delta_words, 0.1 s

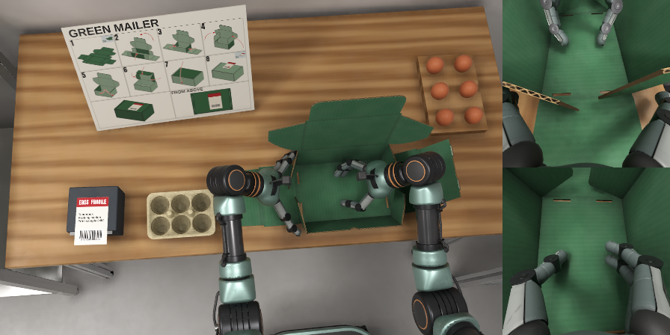R 233 1300 337, -62 79 2, -9 -9 99, 56, tips 0 -37 145, 12 35 146, -12 36 146. L 122 1296 326, 76 65 5, 1 7 -100, 126, tips 0 102 126, 12 -104 127, -12 -101 129. Base. Camera 1322, 0 96 29, 100 0 0

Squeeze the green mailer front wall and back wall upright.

R right 3 down 12 away 1 tipaway 1 tipright 1 close 1t500501501i500500500m500499500 L right 6 away 3 tipnear 1 ccw 1t500488510i500503502m500514508 B500500500
